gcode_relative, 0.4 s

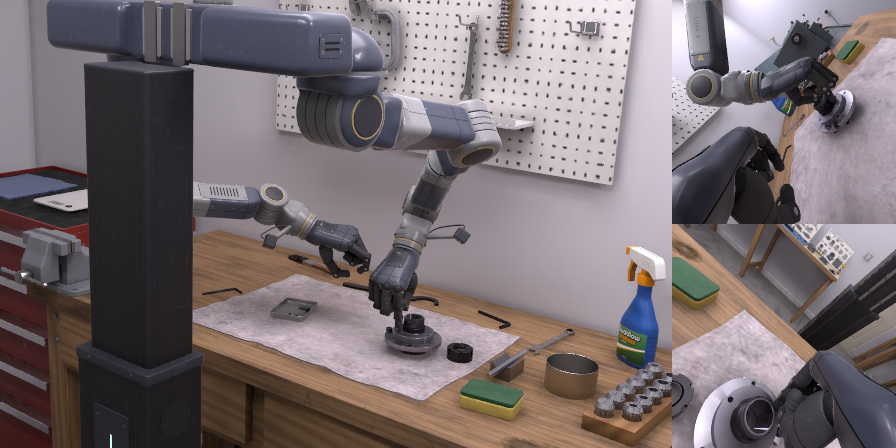R 423 -118 64, 0 -1 -100, -99 -11 0, 0, tips 21 44 80, 18 46 124, 6 43 74, -10 40 66, -22 39 60. L 502 39 102, 40 -32 -86, -15 90 -40, 9, tips 18 -30 106, 18 -64 108, 6 -44 74, -10 -40 66, -21 -39 60. Base. Camera -932 -956 677, 78 57 -26, 60 -80 4

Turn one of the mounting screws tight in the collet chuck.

T1 G91 G1 X-2.9 Y0.6 Z-6.2 A0.4 B0.1 C-11.8 S0.0
T2 G91 G1 X-0.4 Y0.6 Z0.2 A0.0 B0.0 C0.0 S8.5
